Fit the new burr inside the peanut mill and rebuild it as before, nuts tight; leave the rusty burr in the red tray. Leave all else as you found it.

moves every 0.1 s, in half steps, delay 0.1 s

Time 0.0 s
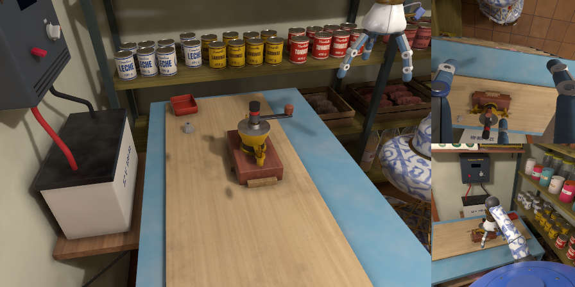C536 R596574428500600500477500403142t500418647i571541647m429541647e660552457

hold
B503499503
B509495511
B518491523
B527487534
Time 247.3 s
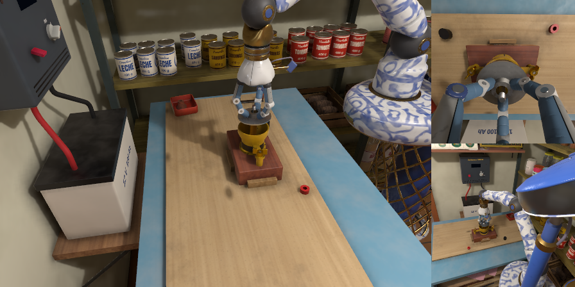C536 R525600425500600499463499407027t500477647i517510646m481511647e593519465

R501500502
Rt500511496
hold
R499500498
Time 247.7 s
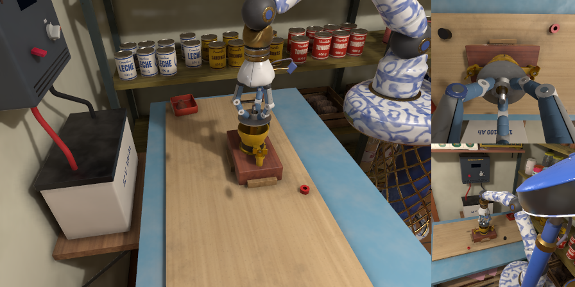C536 R525600425500600499463499407028t500477647i518510646m481511647e594519465

R499502498503500503500
R500504497504500505500
R502508499
R500510500
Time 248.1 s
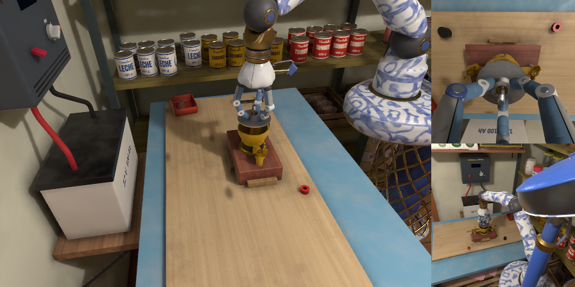C536 R525602425498600501463500407028t500477647i518509646m481510647e594519464

R498512501
R500510500t500513494i490492494m512490493
R500510500t500514494i488491494m513489493
R500510500t500516493i487490492m515488491
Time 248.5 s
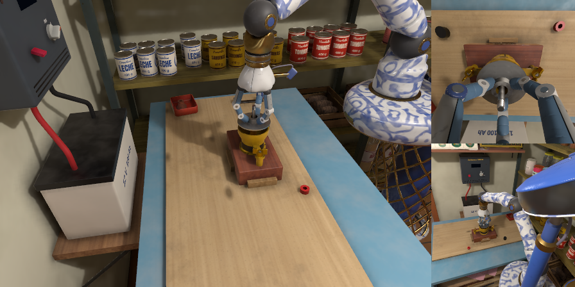C536 R525604425498600501463500407027t500477647i517509646m481510647e593520464

R500512500
R500512500i487490493
R501510502t500515493
R501510502
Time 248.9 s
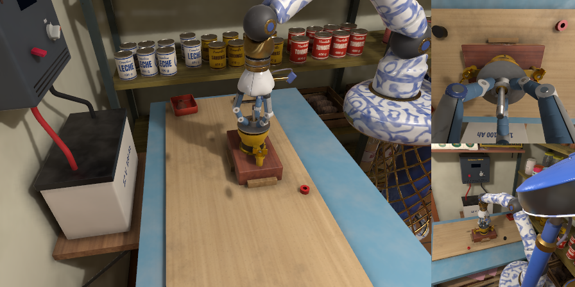C536 R525606425498600501463500407027t500477647i517509646m481510647e593520464

R500510500
R500508500
hold
hold
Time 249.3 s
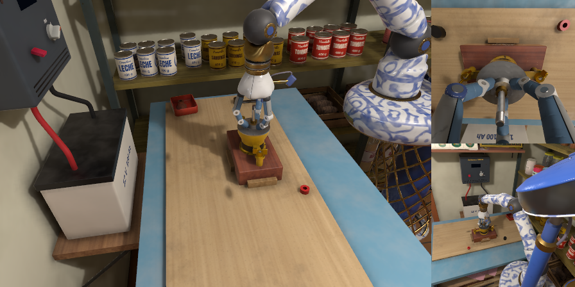C536 R525608425498600501463500407028t500476647i517510646m481510647e592521463

R500500500
Rt500512495i490492495m511490494
Rt500505498i496497498m504496498
Rt500499500i501500500m499500500
R500498500t500499500i501501500m499501500
Rt500498500i502501500m499501500
Rt500498500i502501500m499501500
R500500500t500495500i505503500m495503500
Rt500495500i507504500m494503500
Rt500497500m495503500
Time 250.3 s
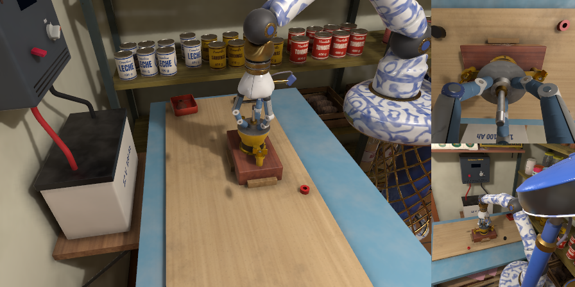C536 R525608425498600501463500407039t500471647i522512646m476513647e592520463

Ri505503501
R500498500i503502501
R500490500i503502501
R500478500
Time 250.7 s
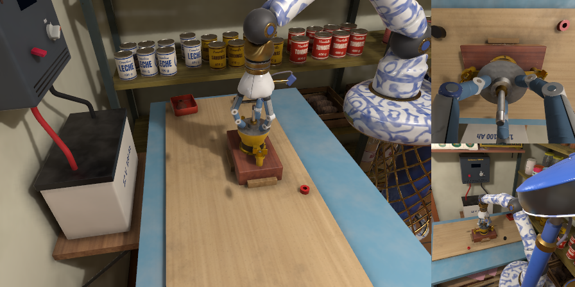C536 R525608425499600501463500407045t500470647i526515647m473515647e592520463

R500456500i500501500
R500434500t500503500i497499500m503499500
R500426500t500504499i495497499m505498499
R500432503t500502500i498499500m502499500
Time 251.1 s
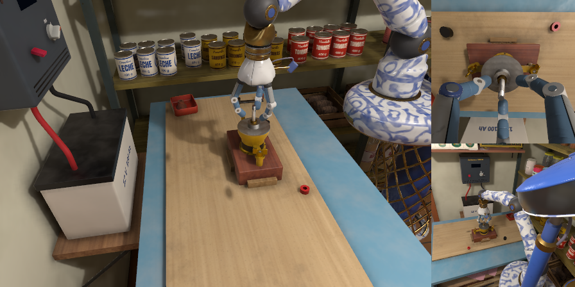C536 R525595425498600501463500407042t500472647i525515647m475514647e595518464

R499448514i498499500
R498466534
R496482562500502500500
R493492586
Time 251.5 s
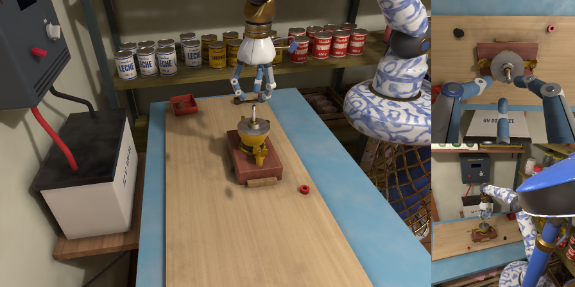C536 R525587432498600501462500407040t500472647i524514647m476514647e597515468

R492502600499502498500
R492512606
R492518606
R492522606
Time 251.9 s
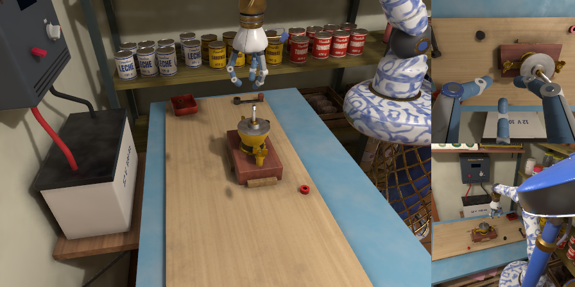C536 R523589453498600500461499408040t500472647i524514647m476514647e600511478

R493526604502502499500
R493530604
R493534604
R493536602500502500500
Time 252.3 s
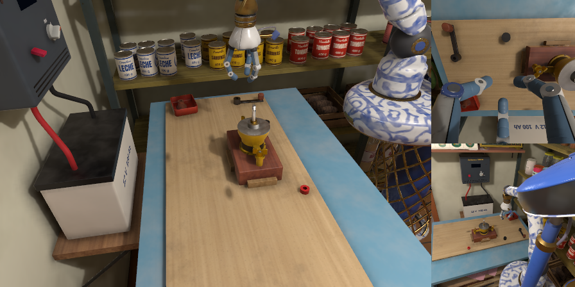C536 R521595475499600500461499408040t500472647i524514647m476514647e599511486

R492542600
R492546594
R494554593500500500500
R494558587499502498500
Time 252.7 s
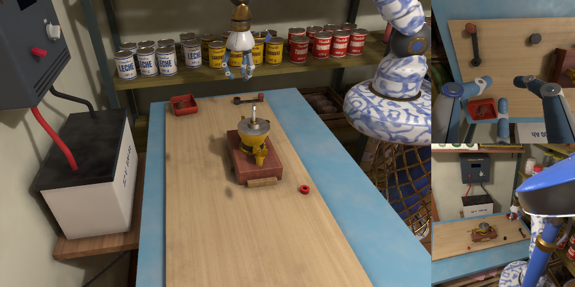C536 R520606496499600499460499408040t500472647i524514647m476514647e596514494

R493566580
R494572569
R497570551
R498562531
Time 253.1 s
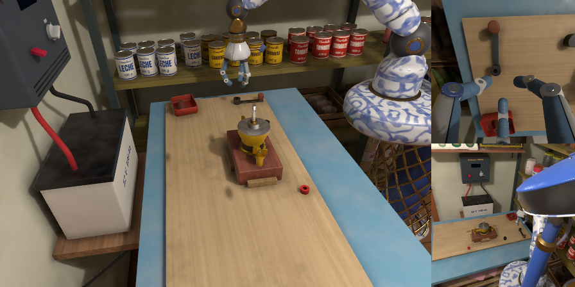C536 R519620511500600498459499409040t500472647i524514647m476514647e590521502

R499544514
R501528504
R501512502
R500504500500502500500
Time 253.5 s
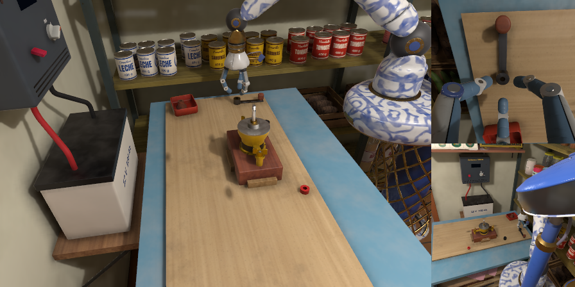C536 R519627513500600499459499409040t500472647i524514647m476514647e588524503

hold
hold
R500506500
R500516500
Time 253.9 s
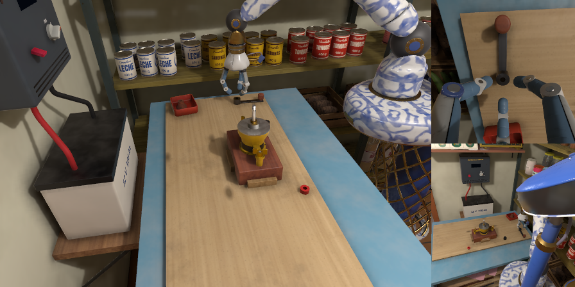C536 R518627513500600499458499409040t500472647i524514647m476514647e588524503

R500530500
R500538500
R500538500
R500530500t500503500i497498500m503498500
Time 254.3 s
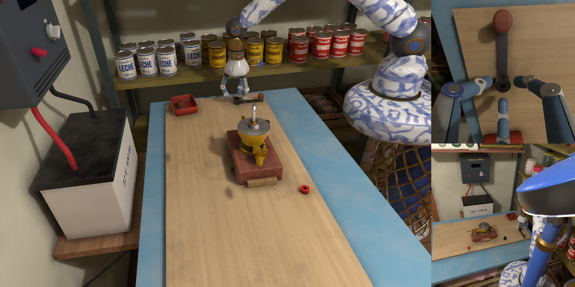C536 R518635513500600499458499409040t500472647i524514647m476514647e585528504

R502520499t500506500i495497500m505497500
R502512499
R500506500t500506500i495497500m505497500
Rt500506500i495497500m505497500
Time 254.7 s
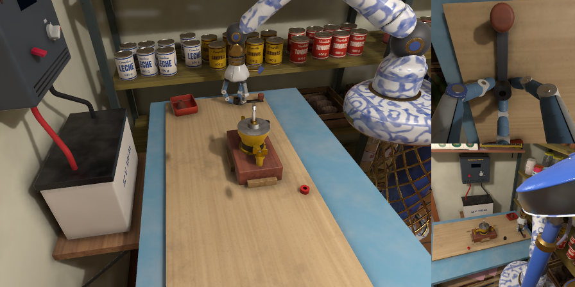C536 R519638513500600499458499409030t500477647i519511647m480511647e584529504

Rt500506500i495497500m505497500
Rt500502499i498499499m502499499
Rt500507496i491495495m509495495
Rt500513493i484490490m517490490
Rt500518491i479488487m521487487
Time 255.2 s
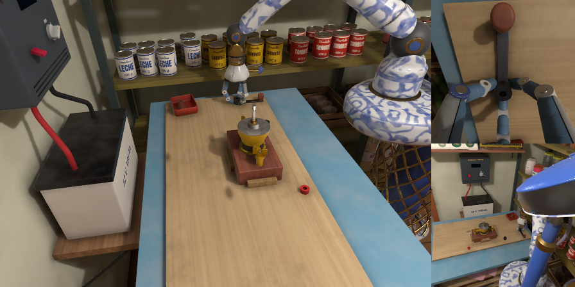C536 R518638513500600499458499409024t500480647i517510647m483510647e584529504

Rt500517492i480488488
R500496500m520488488
R500490500
R500482500
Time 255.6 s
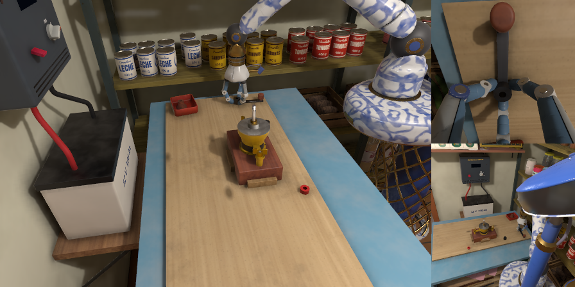C536 R518638513500600499458499409022t500481646i516509646m483510646e584529504

R499468498502500499500
R500452494
R502434485
R503420473i480490489m518487490
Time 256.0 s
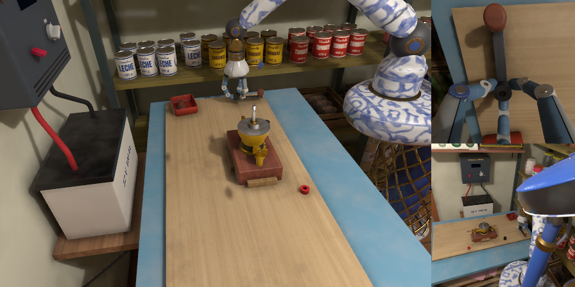C536 R518630512500600499458499409022t500481646i516509646m484510646e588525502

R503414455500498497500
R503416439
R503420425
R505428418500498497500
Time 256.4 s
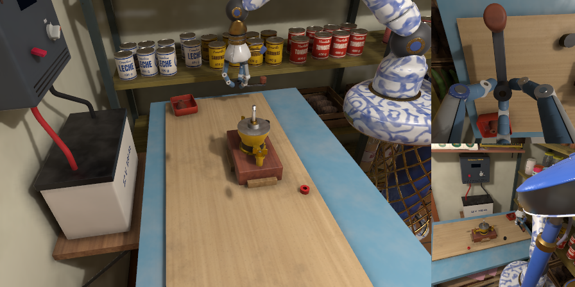C536 R519613501501600500459500409022t500481646i516509646m484510646e593517495

R507438411
R508444406
R508450403499498496500
R506456401m518486489
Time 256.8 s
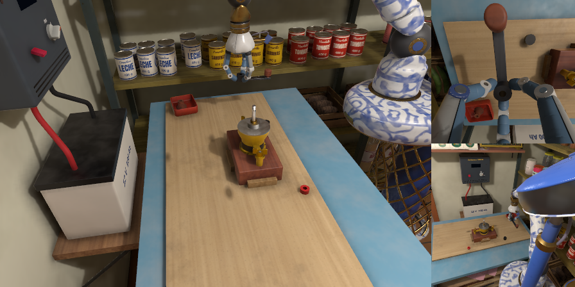C536 R521601485502600500460501408022t500481646i516509646m484510646e596514489

R507462398
R508464397500500497500
R508468394500498497500
R507474393
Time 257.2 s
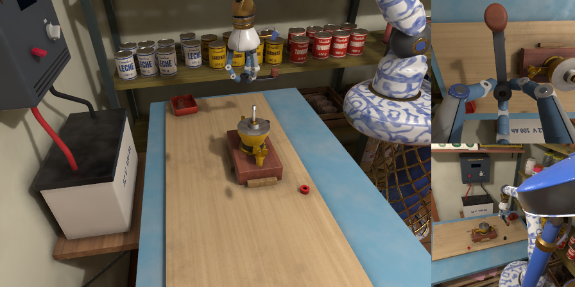C536 R522592460504600500461502408022t500481646i516509646m484510646e597513479

R507478396500498497500
R508482400
R507490408
R507494420499500498500
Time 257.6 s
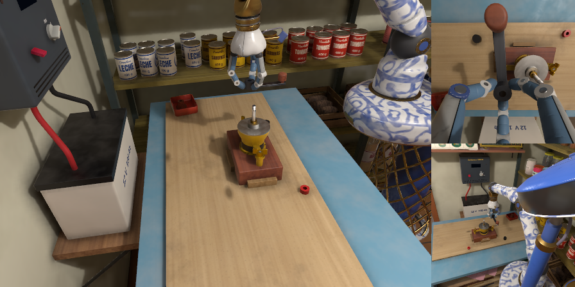C536 R524588439505600501462503408022t500481646i516509646m484509646e594517469

R506502437
R503508452499498498500
R502510472
R501510486
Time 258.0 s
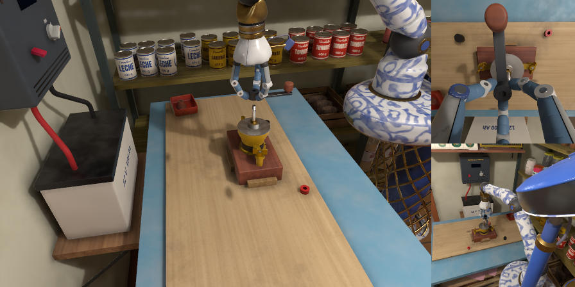C536 R525588426506600500463503407022t500481646i516509646m484509646e592521464

R499504496
R500500500m517486490
hold
hold
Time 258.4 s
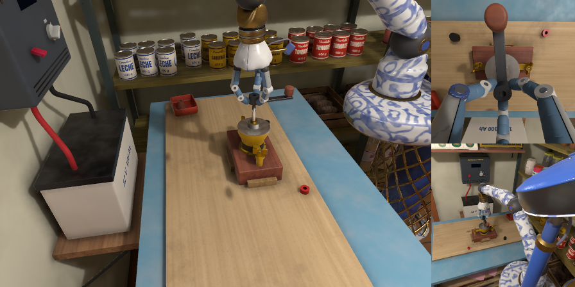C536 R525590425506600500463502407022t500481647i516509646m483509646e592521464

hold
hold
R500500500500504497500
R503502500502510496500
R503506500502510496500
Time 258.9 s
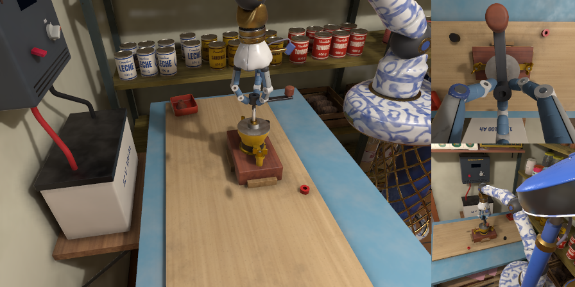C536 R525590425507600500462503408022t500481647i516509646m483509646e591522463

R502508499
R500510500
R500510500
R501510502
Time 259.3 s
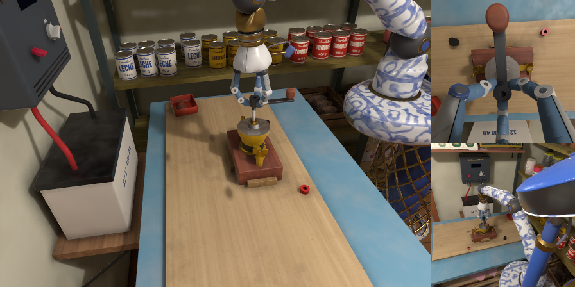C536 R525591425509600500458504410022t500481647i516509646m483509646e591522463

R501510502
R500510500
R500510500
R500510500
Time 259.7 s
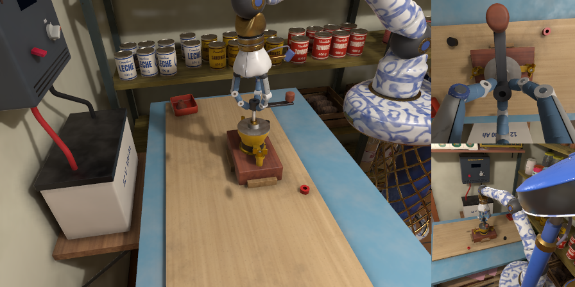C536 R525594425509600500458504409022t500481647i516509646m483509646e590523463

R501510502
R500514500
R500516500i481489489m519489490
R500510500
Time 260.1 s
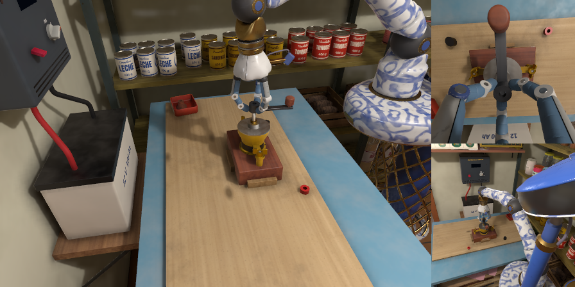C536 R525596425509600500458504409022t500481646i515510646m482507646e590523463

R500510500t500517491m520490489
R500510500
R503510500
R502510499
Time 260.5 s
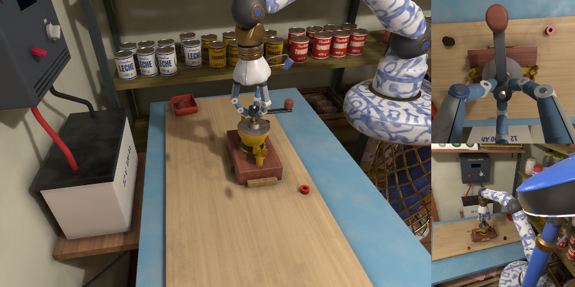C536 R525599425509600500458504410022t500481646i516509646m482508646e590524463

R502512499
R502512499
R500510500
R500510500
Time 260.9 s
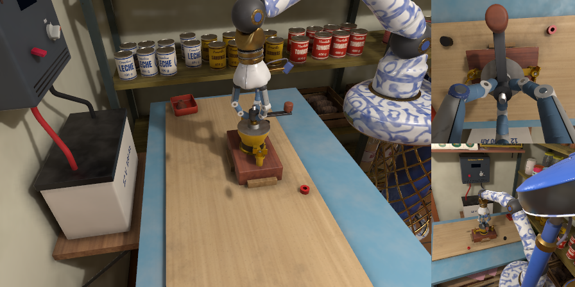C536 R525601425509600500458504410022t500481646i516509646m482508646e589524463

R502510499i481488488m520490489
hold
hold
hold
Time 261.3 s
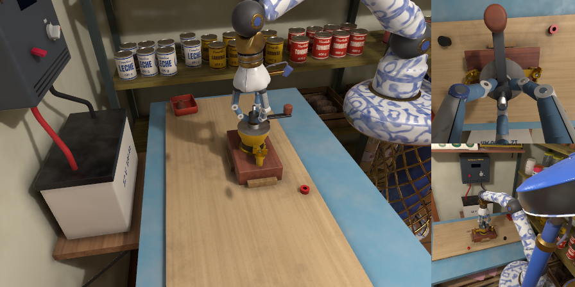C536 R525603425509600500458504410022t500481646i516509646m483508646e589524463

R502498499t500513494i485490491m517492492
Rt500505498i494496497m507497497
Rt500499500i500501500m499500500
Rt500499500i501501500m499501500
Rt500499500i501501500m499501500
Rt500498500i502501500m499501500
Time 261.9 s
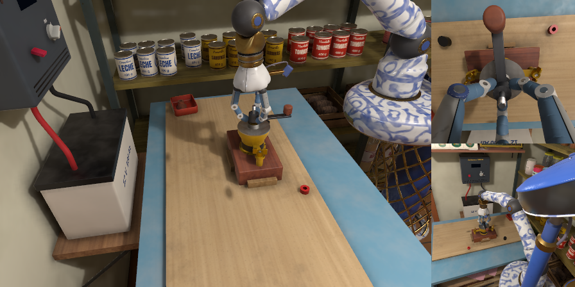C536 R525603425509600500458504410026t500479647i517510646m480509647e589524463

Rt500495500i505503500m497503500
Rt500493499i506503500m495504499
Rt500496500i505503500m496504500
Rm498502500
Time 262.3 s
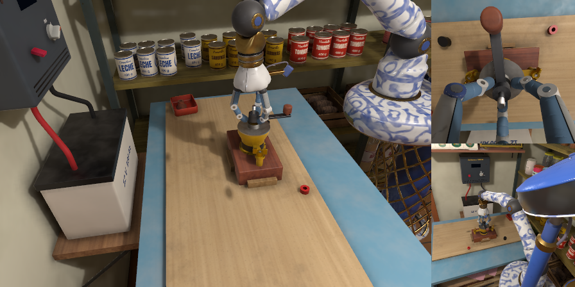C536 R525603425509600500458504409034t500474647i521512646m478512647e589524463

R500498503
R498488501
R500474500
R500452500
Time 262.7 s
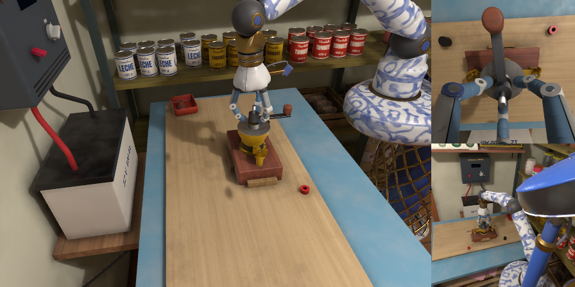C536 R525602425509600500458504410039t500473647i523513646m476514647e589524463

R502434499t500502500i499499500m502499500
R506436495t500504498i495497498m506497498
R514452488t500501500i499499500m502499500
R530476468t500505499i494497498m506497498
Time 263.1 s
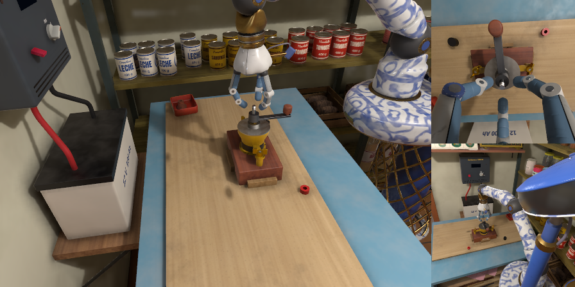C536 R525590424509600500458504409036t500474646i523513646m477513646e591522463

R547498448500498503500t500498501i501501501m499501501
R561520433t500499501
R568538429498498504500
R567554431498498504500
